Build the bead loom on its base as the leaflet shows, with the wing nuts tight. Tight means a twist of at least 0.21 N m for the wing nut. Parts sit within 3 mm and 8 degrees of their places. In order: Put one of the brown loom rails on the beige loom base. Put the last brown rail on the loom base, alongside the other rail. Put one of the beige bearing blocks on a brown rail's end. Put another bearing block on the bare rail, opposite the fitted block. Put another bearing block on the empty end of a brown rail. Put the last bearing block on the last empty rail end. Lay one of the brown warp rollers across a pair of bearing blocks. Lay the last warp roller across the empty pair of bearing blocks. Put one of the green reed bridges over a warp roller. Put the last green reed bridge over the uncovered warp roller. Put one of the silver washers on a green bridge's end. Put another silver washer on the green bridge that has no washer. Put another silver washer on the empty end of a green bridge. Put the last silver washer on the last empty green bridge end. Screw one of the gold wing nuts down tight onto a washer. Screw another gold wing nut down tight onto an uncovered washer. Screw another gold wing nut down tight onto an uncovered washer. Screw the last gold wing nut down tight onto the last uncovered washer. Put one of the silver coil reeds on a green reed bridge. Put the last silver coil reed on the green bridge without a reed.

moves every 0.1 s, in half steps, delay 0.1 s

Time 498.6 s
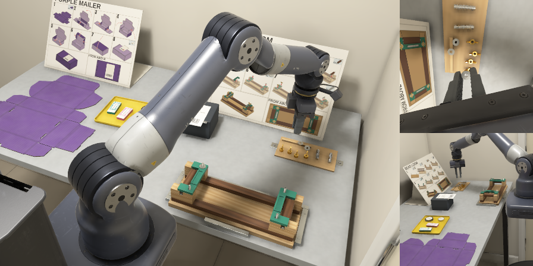C539 R579671465501600500504500400017e520578419

R460474373498418500500
R458488371498416500500
R460496373500420502500
R463498377500426502500
R464502387498436500500
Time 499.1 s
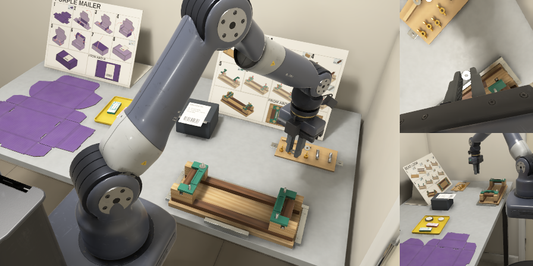C539 R568666431500600501571501430017e510557400

R469508404498452500500
R478516430498466500500
R486524459500478500500
R494526482500488500500
R499516494
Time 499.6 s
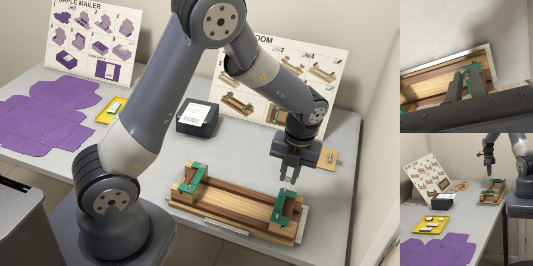C539 R562670412500600501592500460017e506551390

R498506498498498500500
hold
R500498500500500500500
R500500498
R498504496
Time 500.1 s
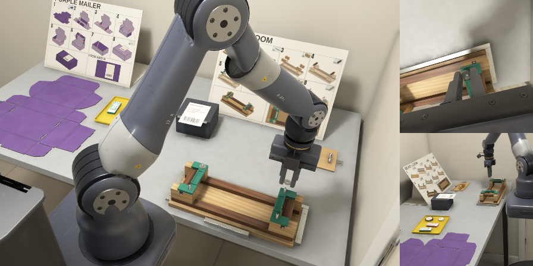C539 R562671411500600500592500461017e507552390

R495506494
R495506492
R495508492
R495508494
R498508496
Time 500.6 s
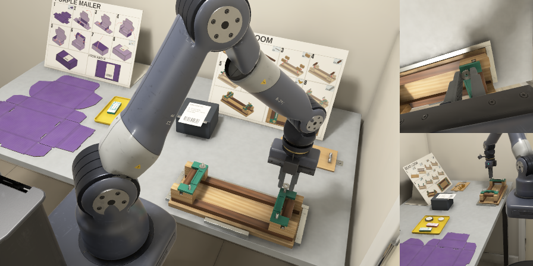C539 R561674410500600500592500461017e508552390

R498510498
R498510500
R498510500
R500510500
R500512500
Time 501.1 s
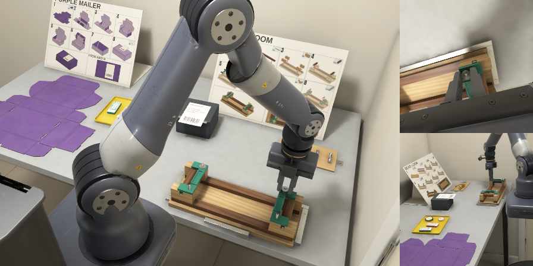C539 R561676410500600500592500461017e509553390

R500512500
R500500500
hold
hold
R498500498
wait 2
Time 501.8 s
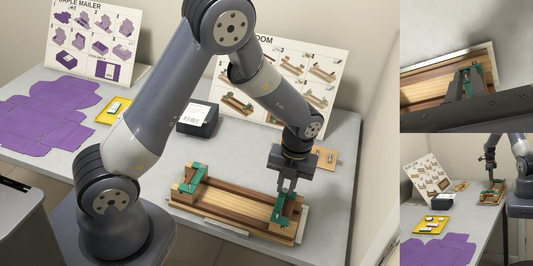C539 R561677410500600500592500461017e510554390

R498500500500500500510
R498500500500500500508
hold
R500500498
hold
R500486502500504500500
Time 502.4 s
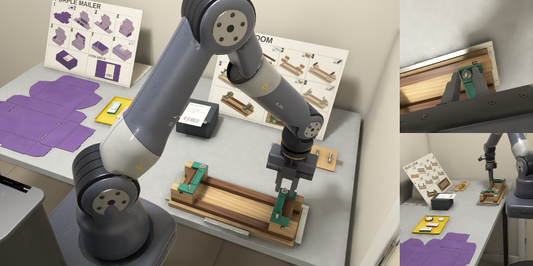C539 R561677410500600500592500461025e510554390

R503464510500508500503
R513460535500520500500
R528474568500536500500
R541490595500554500500
R546496610500568500500
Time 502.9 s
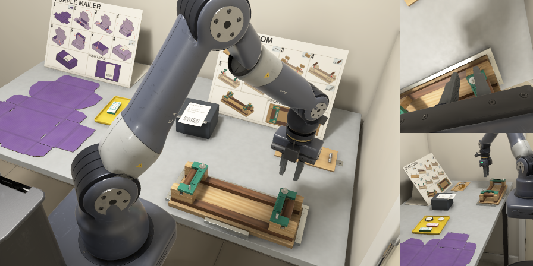C539 R565670420500600500582500443028e508553393

R547498618500578500500
R547500620500582498500
R549502618502584498500
R549502616502584498500
R546512612502578500500
